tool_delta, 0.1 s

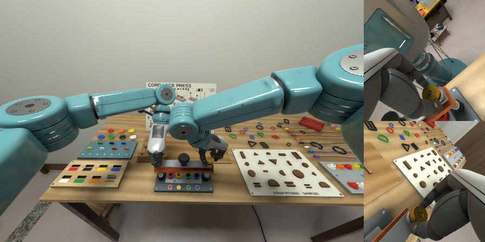R 103 359 270, 0 100 1, 98 0 21, 16, tips 12 23 125, 15 65 125, 7 45 63. L -82 360 268, 0 100 0, 3 0 100, 17, tips 17 -23 125, 15 -65 125, 7 -45 62. Base. Head 0 35. Camera 499, 0 58 81, 100 0 0

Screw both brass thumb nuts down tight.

R500500500501500462503t502498500i500505500m500500502 L500500500500500462503t499503499i500495500m500500502 B500500500 E500501
